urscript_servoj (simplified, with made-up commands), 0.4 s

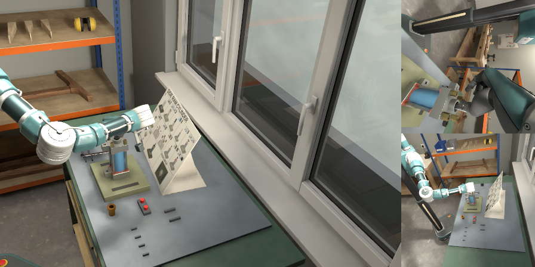R joints -23 64 22 83 119 -97 -159, 349 -426 1032, 53 43 -74, -63 78 0, 12, tips 15 28 125, 15 66 126, 6 43 75, -10 40 66, -21 39 60. Torso joints 868. Base. Camera -694 -1205 1920, 77 31 -56, 40 -91 6
servoj([-0.4063, 1.1085, 0.3909, 1.4498, 2.0737, -1.6937, -2.7778])
rq_move(224)
set_thumb([0.015, 0.028, 0.125])
set_index([0.015, 0.066, 0.126])
set_middle([0.006, 0.043, 0.075])
set_ring([-0.010, 0.040, 0.066])
set_little([-0.021, 0.039, 0.060])
set_torso([0.868])
set_base([0.000, 0.000, 0.0000])

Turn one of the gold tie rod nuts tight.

servoj([-0.3913, 1.0921, 0.3634, 1.4251, 2.0577, -1.6831, -2.7998])
set_thumb([0.016, 0.027, 0.124])
set_middle([0.006, 0.043, 0.074])
set_ring([-0.010, 0.040, 0.065])
set_little([-0.021, 0.039, 0.059])
set_base([0.000, 0.000, -0.0001])
